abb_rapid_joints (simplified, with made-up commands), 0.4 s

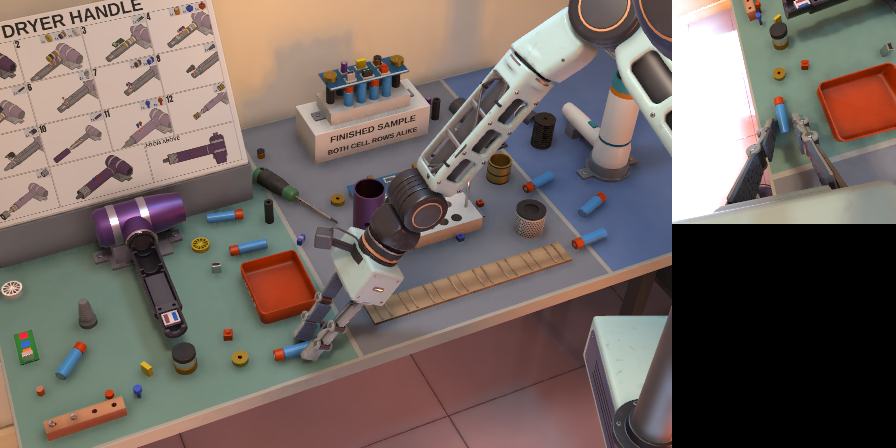R joints -24 59 41 111 -67 4 1, 220 528 27, -18 53 -83, 94 33 1, 29. Torso joints 345. Base. Camera -702 495 1125, 73 0 -68, 0 -100 0
MoveAbsJ [-24.3,58.9,41.3,110.7,-66.9,4.2,0.7], v10, fine, tool0;
g_MoveTo 28.6;
Set_torso [345.2];
Set_base [0.0,0.0,0.0];

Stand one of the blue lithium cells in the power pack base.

MoveAbsJ [-24.4,58.7,41.2,110.8,-66.9,4.1,0.8], v10, fine, tool0;
g_MoveTo 1.0;
